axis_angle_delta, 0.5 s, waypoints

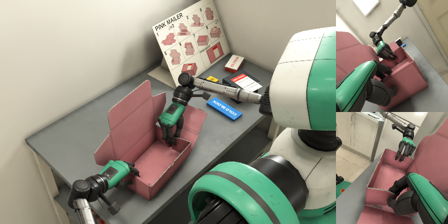R 487 -84 56, -27 12 -96, -6 99 14, 0, tips 14 43 122, 22 53 124, 6 55 124, -10 43 56, -22 42 50. L 451 139 57, 9 -47 -88, -20 86 -48, 4, tips 16 -39 122, 27 -58 124, 3 -58 124, -10 -44 57, -22 -41 51. Base. Camera -145 510 983, 55 -49 -67, -66 -75 0

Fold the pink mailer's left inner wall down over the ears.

right position: -0.2 -0.2 -0.8; rotation: -0.35 0.94 0.02 1.7; thumb: 0.2 2.0 -0.9; index: -0.1 -1.1 -0.5; middle: 0.0 -1.3 -0.6; ring: -0.1 0.1 0.0; little: 0.0 0.0 0.1
left position: 0.1 -0.3 -0.5; rotation: 0.98 0.21 -0.02 20.7; gripper: 0.0; thumb: 0.2 -3.6 -2.0; index: -0.6 2.0 -0.9; middle: 0.2 1.9 -1.1; ring: 0.0 0.0 0.0; little: 0.0 -0.1 0.0
base: 0.0 0.0 0.0
